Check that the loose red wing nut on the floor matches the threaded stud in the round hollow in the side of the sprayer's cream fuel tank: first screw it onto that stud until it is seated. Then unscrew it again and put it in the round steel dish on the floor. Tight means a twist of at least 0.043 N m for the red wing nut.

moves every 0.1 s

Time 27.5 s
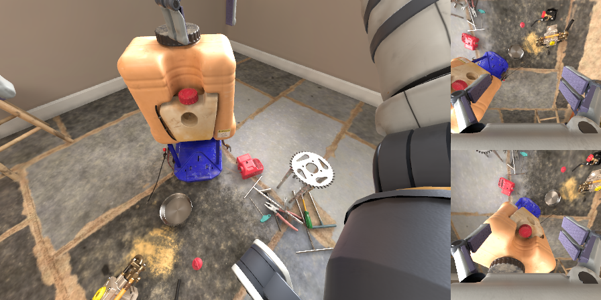C554 R491527339500600500431500428120e551500328 L437523269500600500431500428120e417490209

hold
R500503500 L500503500
R499511501e499511502 L499511501e497511502
R499519501e498520504 L499519501e495520503
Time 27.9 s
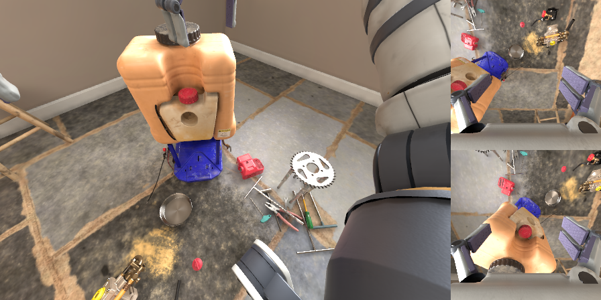C554 R491529339500600500431500428120e551500328 L437526269500600500431500428120e417490209

R500522501e499525505 L499522500e494524503
R501518499e501520504 L501517499e495519502
R501512499e501512502 L501512499e497512501
hold
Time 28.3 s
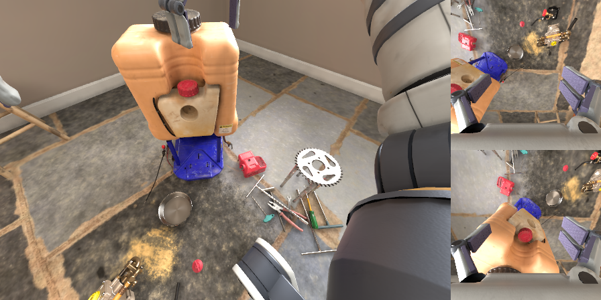C553 R487526341500600500430500428120e547499332 L433523271500600500430500428120e410488212

hold
R500500500
L500501500
hold
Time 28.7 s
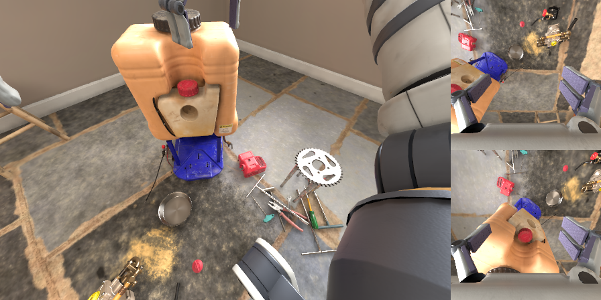C553 R487526341500600500430500428120e547499332 L433522271500600500430500428120e410488212

hold
L501502501500501499500
L504507504500504498500
L508515509500508495500e499505505
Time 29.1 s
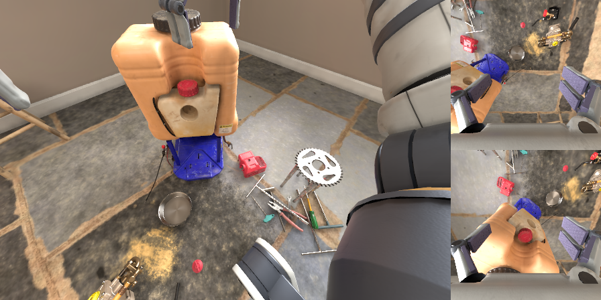C553 R487526341500600500430500428120e547499332 L434524272502600500428501431120e409489212

L512523513501512492500e497509506
L516531517502516488500e495515508
L521539520503519485500e495519511
L526547524505522483500e495523513
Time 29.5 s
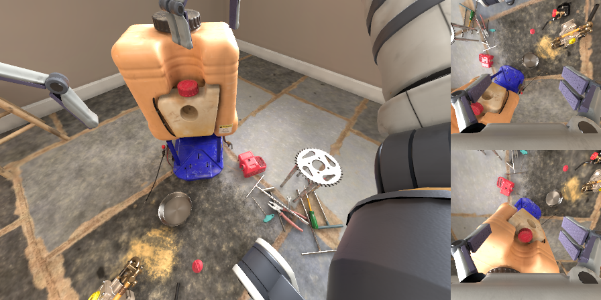C553 R487526341500600500430500428120e547499332 L441538279519598500415517450120e408495216

L531553525508524481500e495526513
L535558524511525478500e494531512
L539562524515524477500e495536514
L542564523519523477500e496540513
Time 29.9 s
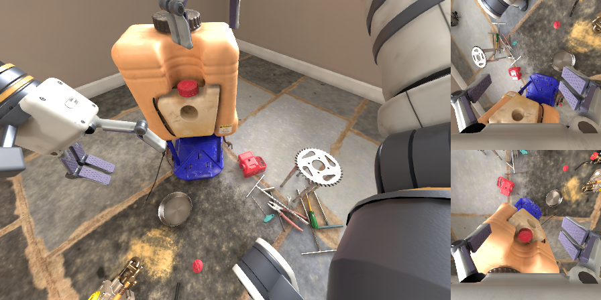C553 R487526341500600500430500428120e547499332 L456562289548588503413548486120e407507223

L543567521523520479500e497541510
L543569517526516481500e499544509
L542571513528512484500e501547507
L541573509528508488500e504549505
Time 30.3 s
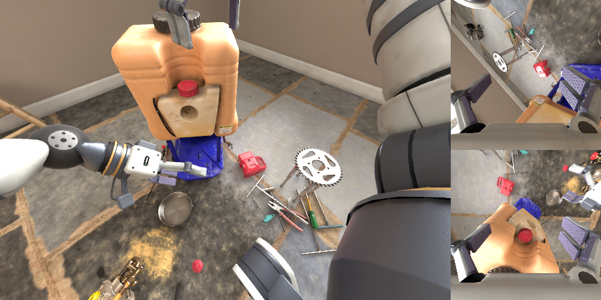C553 R487526341500600500430500428120e547499332 L473591296570569517429566526120e407525228

L542569504523497489500e507549504
L542560501511481486500e508544501
L535553497496468485500e508540497
L521555492486462489500
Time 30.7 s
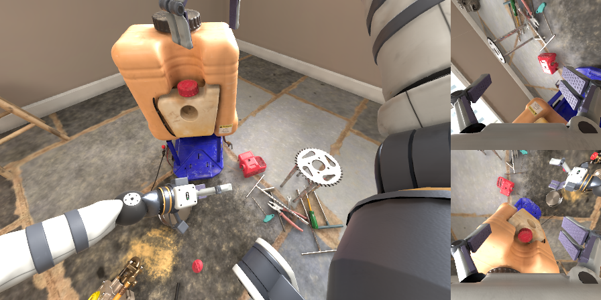C553 R487526341500600500430500428120e547499332 L489615296573553543436576514120e411544229

L503556490485462497500e508534493
L483554492488465508500e507528492
L468553489487471518500e505523491
L462554476483477522500e505521491
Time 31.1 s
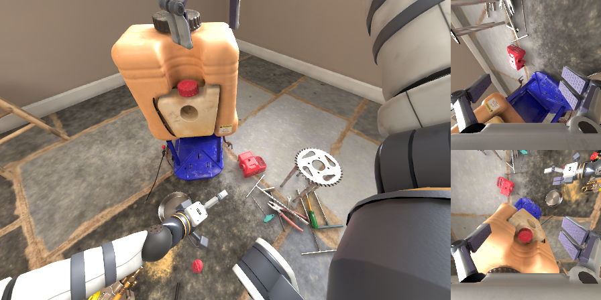C553 R487526341500600500430500428120e547499332 L482637292542570558431566470120e414556226

L465553460479484523500e505519491
L470547448475491522500e505517492
L477540440473496520500e506515494
L483531437472500517500e506513495
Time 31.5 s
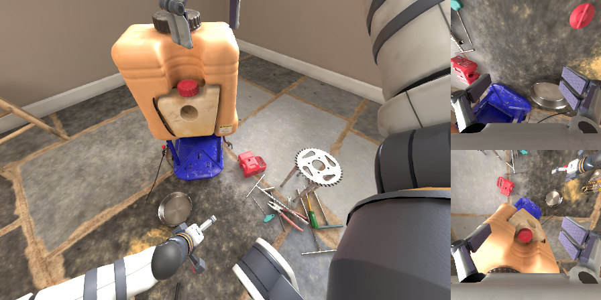C553 R487526341500600500430500428120e547499332 L471654271512593534422530446120e415563222

L488522441474502513500e505510496
L492515448477504510500e505509497
L495509457481504507500e504507497
L497505469486503504500e503505498
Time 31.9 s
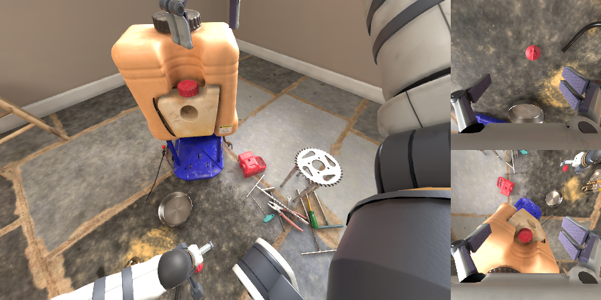C553 R487526341500600500430500428120e547499332 L468660252501600505417504445120e417567220

L498502481491502502500e502503500
L499501492
hold
hold
L500505499500500501460
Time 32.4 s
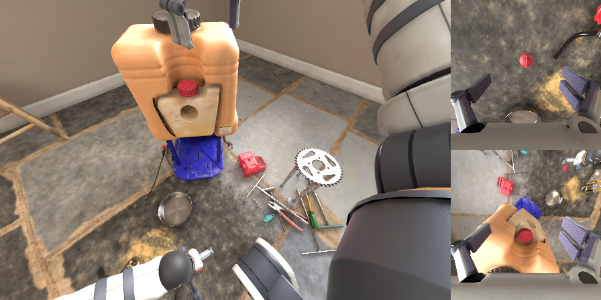C553 R487526341500600500430500428120e547499332 L468660248501600500416500446120e417568219

L499511497500501501460
L500519496500502500460
L500523496500502500500
L500523497500502500500
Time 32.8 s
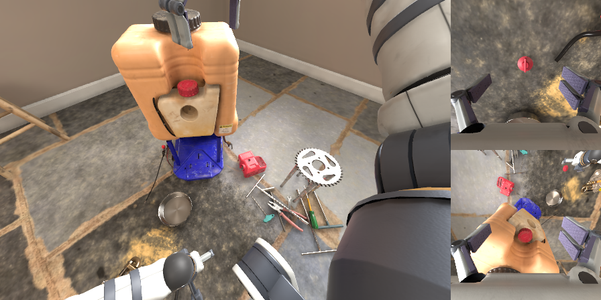C553 R487526341500600500430500428120e547499332 L467667247500600499415499447115e420571219

L500520498501502500460
L499515499501501500460
L500511499500501500460
L500505500500500500460
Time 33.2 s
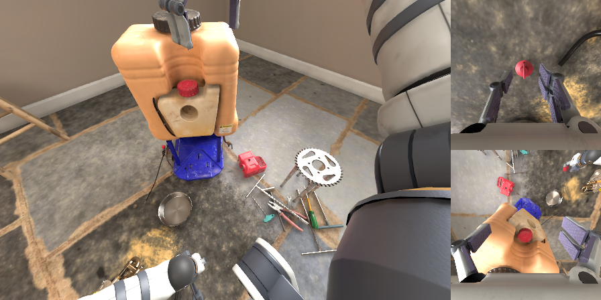C553 R487526341500600500430500428120e547499332 L467674246500600500414500449040e423574219

L500502500500500500472
hold
hold
hold
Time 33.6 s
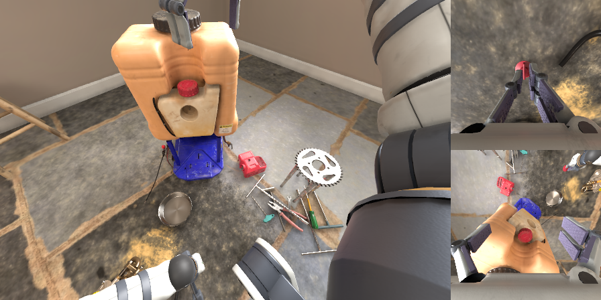C553 R487526341500600500430500428120e547499332 L467675246500600500414500449012e423574219

L500504503
L500509505
L501510504
L500509501
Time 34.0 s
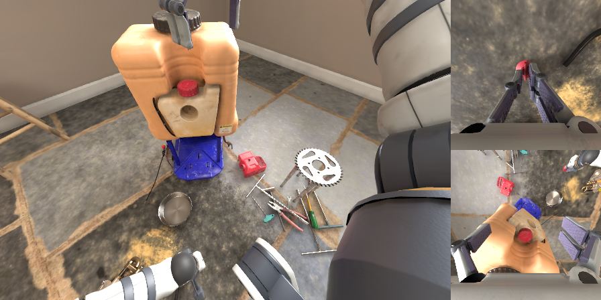C553 R487526341500600500430500428120e547499332 L467678248500600499414500449012e425576220

L500507501
L500505500
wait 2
L500502500500500500494
L500502500500500500494
L500502500500500500494
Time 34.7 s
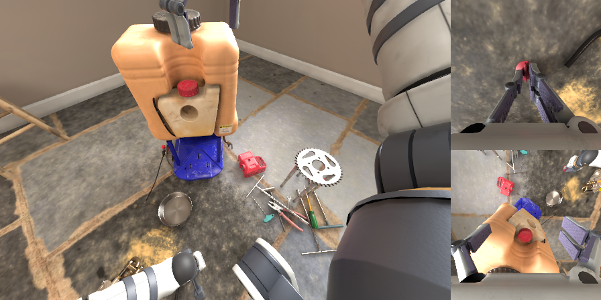C553 R487526341500600500430500428120e547499332 L467679248500600500414500449012e426576220

hold
hold
L500502500500500500494
hold
hold
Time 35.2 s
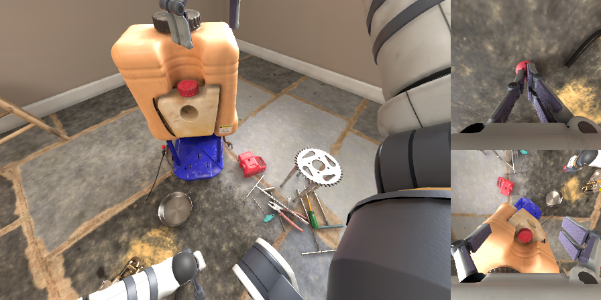C553 R487526341500600500430500428120e547499332 L467679248500600500414499449005e426576220

hold
hold
L500500500
L500492500
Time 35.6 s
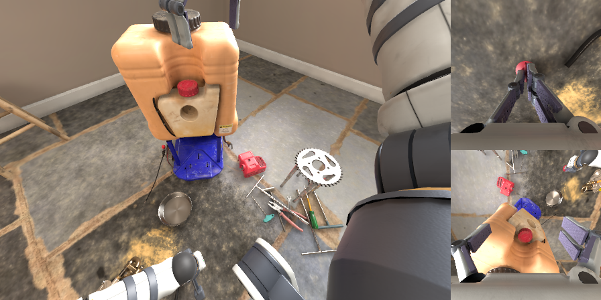C553 R487526341500600500430500428120e547499332 L467679248500600500414500449004e426576220

L500481502501501500500e490492498
L500468506506508501500e483485498
L500459511512516503500e479479500
L499453519517524505500e479475504
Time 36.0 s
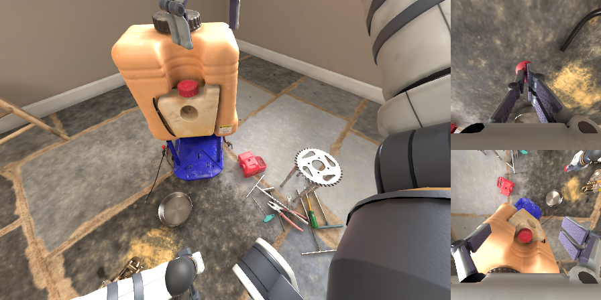C553 R487526341500600500430500428120e547499332 L467665251498599511407502463004e420571219

L499452525520528507500
L499453531522530510500
L499455535522529512500
L499457540522529515500e498477517
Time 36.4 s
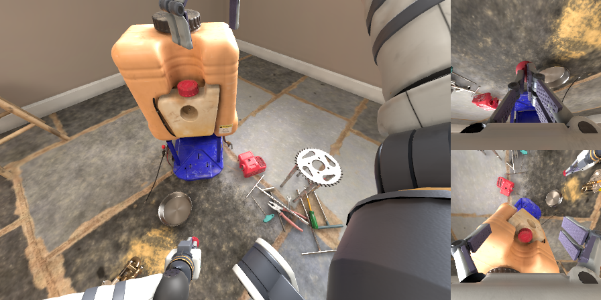C553 R487526341500600500430500428120e547499332 L467646264495591542400493503004e414560223

L499459542522528517500e502479518
L499462544522526519500e505480519
L499463546522525521500e508480521
L499465547521523523500e512482522
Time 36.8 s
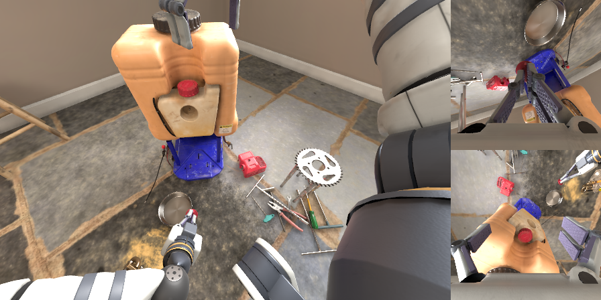C553 R487526341500600500430500428120e547499332 L466631282493573568413462531004e416551231

L499466547521521524500e514482522
L499467548521519526500e518485522
L499468548521517528500e520488521
L499469548521515529500
